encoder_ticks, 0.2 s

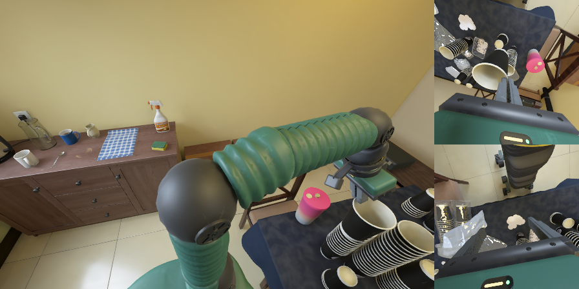R joints 1 0 -2 113 0 66 -3, 399 -211 1125, 0 0 -100, 0 100 0, 110. L joints 10 -8 -3 104 12 58 -15, 482 252 1253, 46 -8 -88, -1 100 -9, 5. Torso joints 669. Base. Head 77 41. Camera 55 86 1664, 16 73 -66, 98 -22 0
2059,2052,2028,3338,2047,2803,2017,110,2167,1956,2018,3229,2182,2712,1873,5,669,0,0,2048,2927,2518

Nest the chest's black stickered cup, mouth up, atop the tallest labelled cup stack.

2063,2045,2025,3344,2049,2801,2010,110,2166,1948,2022,3235,2178,2712,1879,0,669,19,8,2048,2927,2518
